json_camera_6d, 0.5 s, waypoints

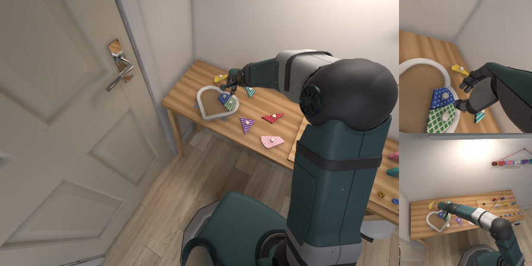R 140 -194 805, -2 43 90, -6 -90 43, 27, tips 15 26 125, 23 68 126, 7 68 125. Camera 689, 0 -46 -89
{"arm": {"position": [0.140, -0.194, 0.805], "rotation": [-0.998, 0.044, -0.048, -0.060, -0.901, 0.429], "gripper": 0.027, "thumb": [0.015, 0.026, 0.125], "index": [0.023, 0.068, 0.126], "middle": [0.007, 0.068, 0.125]}}

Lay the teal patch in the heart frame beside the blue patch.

{"arm": {"position": [0.231, -0.225, 0.826], "rotation": [-0.998, -0.052, 0.023, 0.057, -0.885, 0.461], "gripper": 0.027, "thumb": [0.015, 0.026, 0.124], "index": [0.024, 0.067, 0.126], "middle": [0.007, 0.068, 0.125]}}
